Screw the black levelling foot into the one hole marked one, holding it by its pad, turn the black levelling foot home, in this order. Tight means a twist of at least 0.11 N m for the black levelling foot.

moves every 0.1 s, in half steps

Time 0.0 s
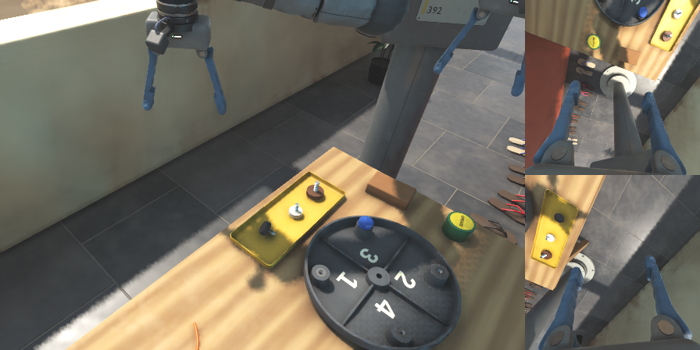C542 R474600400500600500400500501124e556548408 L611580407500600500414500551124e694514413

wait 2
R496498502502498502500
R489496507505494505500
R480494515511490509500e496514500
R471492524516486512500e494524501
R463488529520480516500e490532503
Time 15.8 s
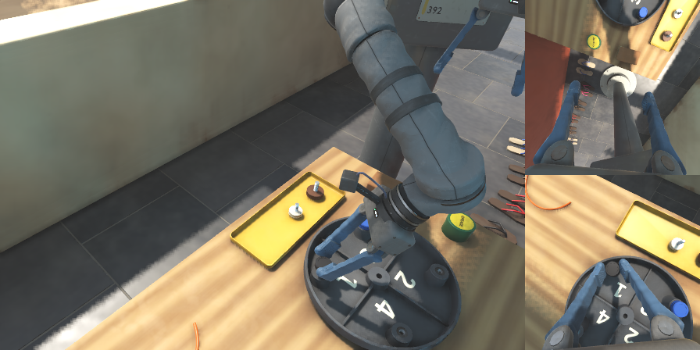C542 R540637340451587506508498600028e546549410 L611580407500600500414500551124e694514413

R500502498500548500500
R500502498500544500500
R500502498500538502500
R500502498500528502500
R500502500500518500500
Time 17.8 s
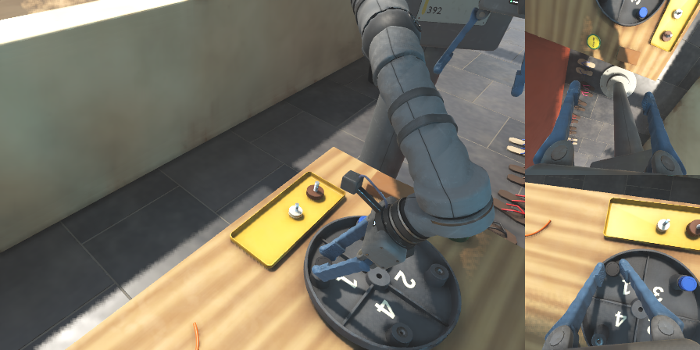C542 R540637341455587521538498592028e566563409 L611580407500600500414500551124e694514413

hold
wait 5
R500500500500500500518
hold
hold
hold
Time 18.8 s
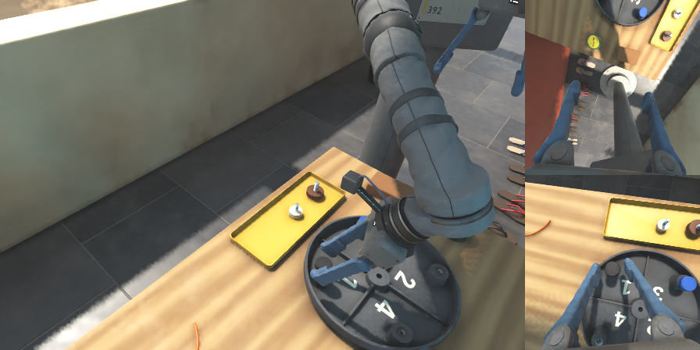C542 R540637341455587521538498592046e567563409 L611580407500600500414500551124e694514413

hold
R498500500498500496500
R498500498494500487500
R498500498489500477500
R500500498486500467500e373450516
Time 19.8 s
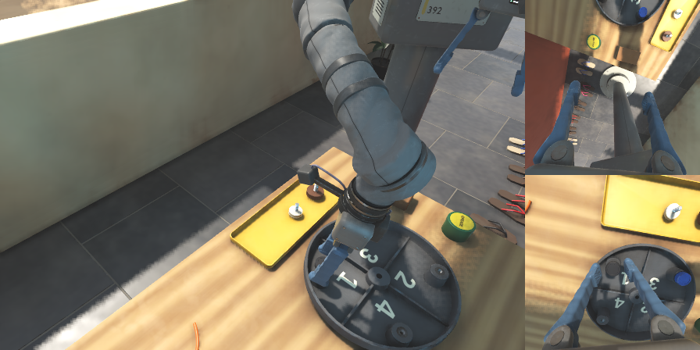C542 R540638340487599506537500593046e533552414 L611580407500600500414500551124e695514413

R500502500486502467500
R500502500491486475500
R500502500496464484500
R500500500499434494500
R500500500500408498500
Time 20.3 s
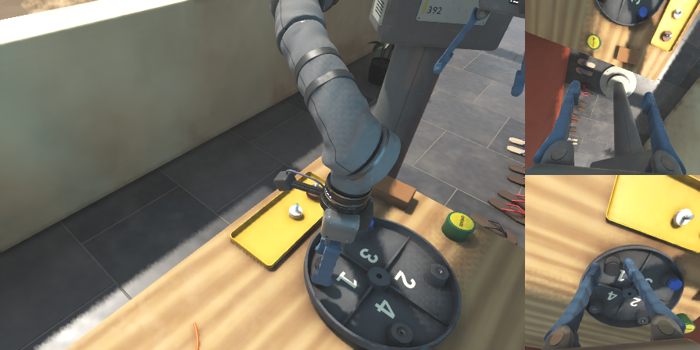C542 R540638340500600500509500600046e523553419 L611580407500600500414500551124e694514413

R500500500500392500500
R500500500500384500500
R500500500500382500500
R500500500500382498500
R500500500500382500500
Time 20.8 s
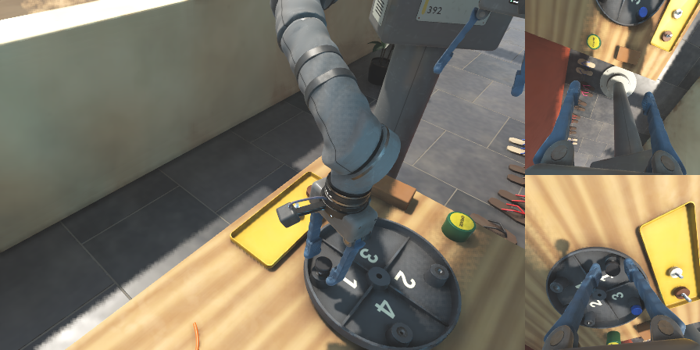C542 R540638340500600500433500574046e523552419 L611580407500600500414500551124e694514413

R500500500500382500500
R500500500500404500500
R500500500500440500500
hold
hold
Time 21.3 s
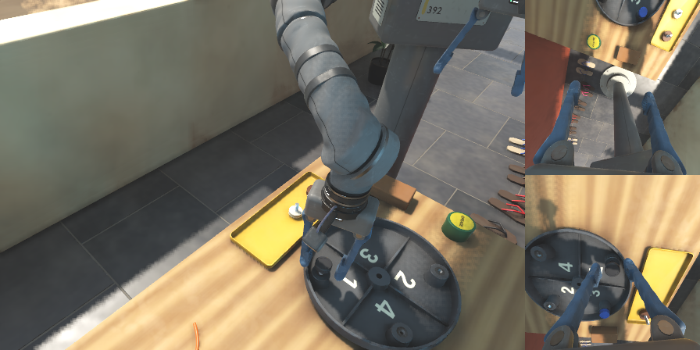C542 R540638340500600500408500540046e523551419 L611580407500600500414500551124e694514413

hold
hold
R500500500500508500478
R500500500500522500500
R500500500500560500500
R500500500500600500500
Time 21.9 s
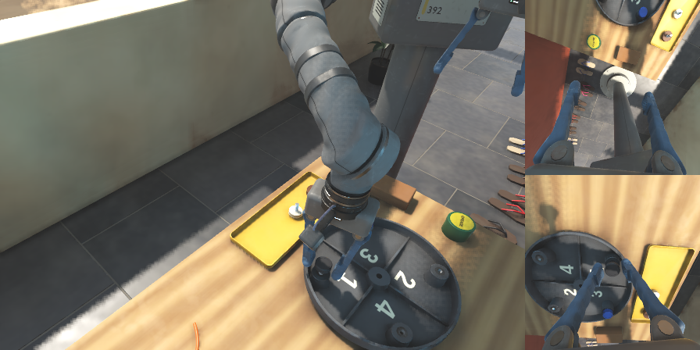C542 R540638340500600500413500550029e523551419 L611580407500600500414500551124e694514413

R500500500500630500500
R500500500500644500500
R500500500500646500500
R500500500500648500500
R500500500500648500500
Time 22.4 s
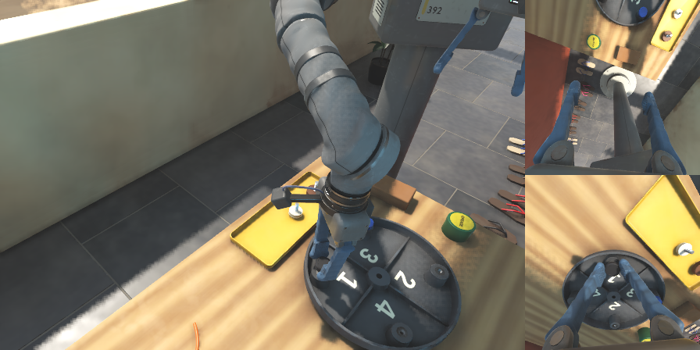C542 R540638340500600500491500600028e523552419 L611580407500600500414500551124e694514413

R500500498500648500500
R500500498500648500500
R500500498500648500500
R500500498500648500500
R500500498500648500500e500500500
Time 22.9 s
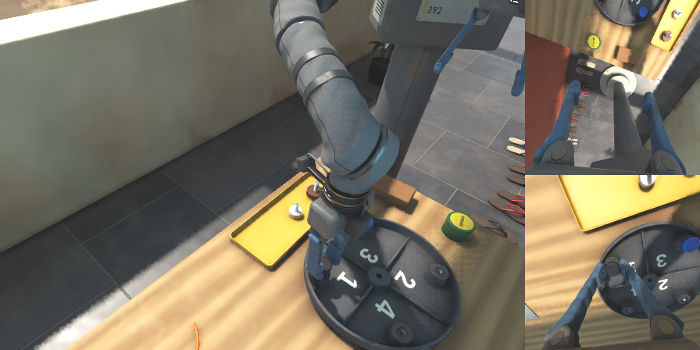C542 R540638341500600501582500558028e523554420 L611580407500600500414500551124e694514413

R500500498500648500500
R500500496500648500500
R500500496500648502500
R500500496500648502500
R498500496500648502500
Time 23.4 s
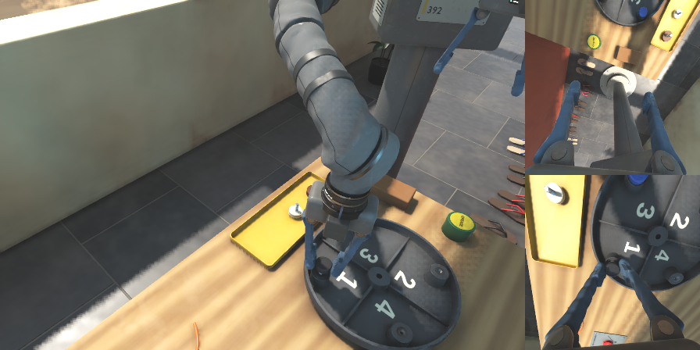C542 R541638341501600501586500450028e523555420 L611580407500600500414500551124e694514413

R498500496500648502500
R498500496500646502500
R498500498500648502500
R498500498500648502500
R498500498500648502500
